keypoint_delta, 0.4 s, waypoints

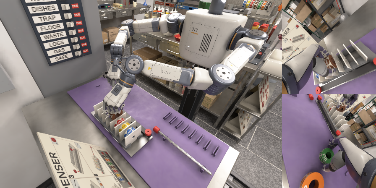R -126 532 687, -1 100 -1, -10 -1 -99, 72, tips 15 3 125, 24 90 125, 6 90 126, -10 40 66, -21 39 59. L -97 450 406, 1 100 0, 72 -1 69, 34, tips 15 -13 125, 15 -80 125, 6 -45 63, -10 -43 56, -22 -42 51. Base. Camera 568, 2 65 76, 100 -4 0

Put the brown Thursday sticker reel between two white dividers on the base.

R500500500500500504499500496t500500500i500501500r500500500l500500500 L500544500489501490510501511t501486499i501513498m500500500r500500500l500500500 B500500500
